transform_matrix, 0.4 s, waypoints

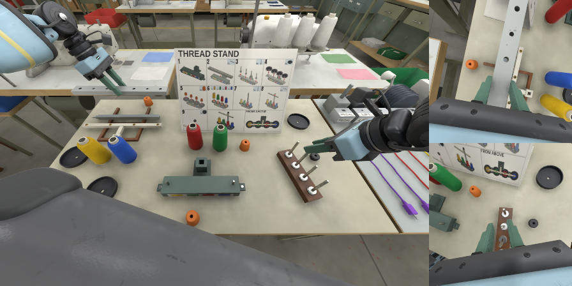R 510 -174 899, 33 37 -87, 74 -67 0, 28. L 574 504 912, 10 -32 -94, -95 -30 0, 36. Base. Head 17 53. Camera 210 22 1221, 57 17 -80, 29 -96 0
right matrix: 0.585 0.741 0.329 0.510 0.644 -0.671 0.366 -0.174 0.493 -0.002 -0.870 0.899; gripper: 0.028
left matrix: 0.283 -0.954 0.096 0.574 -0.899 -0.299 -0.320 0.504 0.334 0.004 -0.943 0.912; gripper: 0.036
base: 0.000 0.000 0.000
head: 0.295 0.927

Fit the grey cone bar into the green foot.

right matrix: 0.591 0.732 0.339 0.509 0.633 -0.682 0.367 -0.174 0.500 -0.002 -0.866 0.896
left matrix: 0.280 -0.955 0.095 0.489 -0.898 -0.296 -0.327 0.382 0.340 0.006 -0.940 0.919; gripper: 0.020
